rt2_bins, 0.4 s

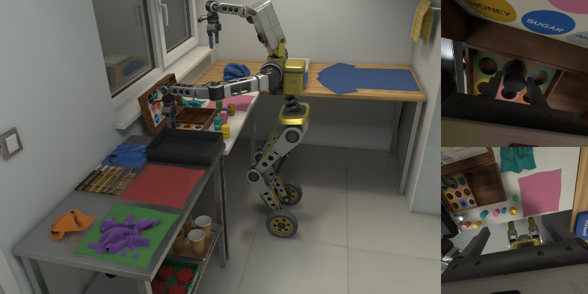R 403 0 434, 0 0 -100, 0 -100 0, 110. L 574 363 73, 0 0 -100, 0 -100 0, 51. Base. Camera -242 2148 959, 25 -84 -48, -96 -26 -5

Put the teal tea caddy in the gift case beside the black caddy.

0 128 128 128 128 128 128 0 128 128 152 128 128 128 137 128 128 128
